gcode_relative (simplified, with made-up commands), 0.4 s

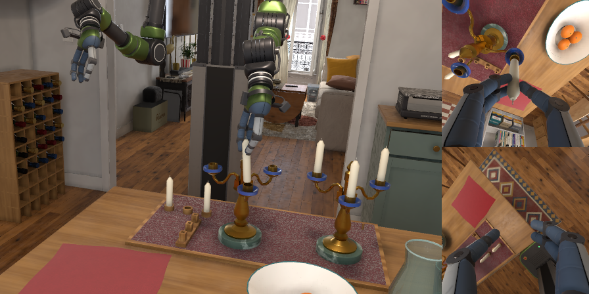R 539 -319 417, 34 -7 -94, -64 -75 -17, 51, tips 0 -35 145, 12 33 146, -12 33 146. L 769 224 318, 9 -14 -99, 92 40 2, 9, tips 0 13 144, 12 -14 147, -12 -14 146. Base. Camera 1792 324 632, -94 -15 -30, -18 98 6

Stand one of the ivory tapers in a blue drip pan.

T1 G91 G1 X0.2 Y0.5 Z0.1 A0.0 B0.0 C0.0 S51.0
T2 G91 G1 X0.0 Y7.7 Z-9.0 A-3.4 B0.6 C-0.1 S0.0
